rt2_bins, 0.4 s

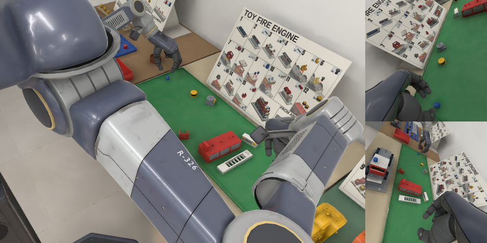R 441 -290 192, 0 0 -100, 46 89 1, 10, tips 15 29 124, 15 65 126, 7 43 74, -10 40 66, -22 39 59. L 555 305 60, 0 0 -100, -71 70 0, 29, tips 15 -25 124, 24 -69 125, 6 -69 125, -10 -40 66, -21 -39 59. Base. Camera -5 -564 748, 43 59 -68, 81 -58 1

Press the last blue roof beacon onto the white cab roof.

0 128 128 128 128 128 128 230 128 128 128 128 128 128 128 128 128 128 128 128 128 128 128 128 128 125 128 128 128 178 128 128 128 128 128 128 128 128 128 128 128 128 128 128 128 128 128 128
